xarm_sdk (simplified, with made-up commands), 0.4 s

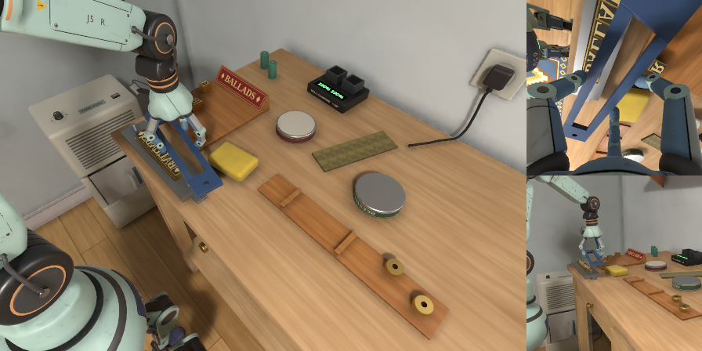R 349 114 1082, 3 0 -100, 99 -14 3, 72, tips 0 -51 147, 34 21 146, -35 20 146. Base. Camera 139 -393 1577, 43 46 -78, 73 -68 0
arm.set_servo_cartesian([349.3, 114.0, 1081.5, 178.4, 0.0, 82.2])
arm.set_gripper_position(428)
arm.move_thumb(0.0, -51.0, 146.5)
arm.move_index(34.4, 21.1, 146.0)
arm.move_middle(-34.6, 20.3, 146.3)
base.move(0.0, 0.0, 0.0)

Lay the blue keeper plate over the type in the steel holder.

arm.set_servo_cartesian([326.4, 186.9, 1065.5, 179.3, 0.0, 90.1])
arm.set_gripper_position(337)
arm.move_thumb(0.0, -27.2, 142.4)
arm.move_index(17.4, 3.1, 140.0)
arm.move_middle(-19.1, 4.6, 140.8)
